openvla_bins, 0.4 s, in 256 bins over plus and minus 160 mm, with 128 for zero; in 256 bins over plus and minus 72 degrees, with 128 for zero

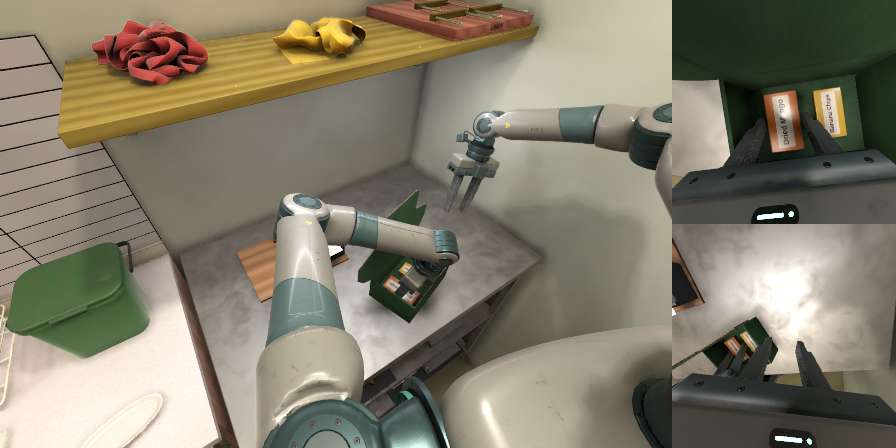R 372 -51 943, -16 83 54, 97 4 23, 44. L 198 203 916, -19 56 80, 66 -53 53, 68. Base. Camera 809, -1 -71 -70

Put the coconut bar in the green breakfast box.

128 128 128 128 128 128 88 127 95 95 128 128 128 136 128 128 128
